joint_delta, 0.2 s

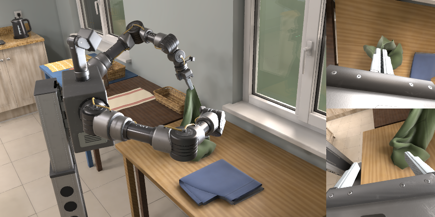R joints 84 48 -88 97 -49 44 -134, 494 -152 1011, -27 82 -50, 95 31 0, 110. L joints 121 23 -114 96 -70 7 -7, 619 190 1088, 35 1 -94, 17 -98 5, 3. Torso joints 729. Base. Camera 41 -1547 1836, 21 88 -43, 96 -26 -8

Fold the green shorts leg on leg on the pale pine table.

R500501500501500500500500 L545520509543492488608497 B500500500
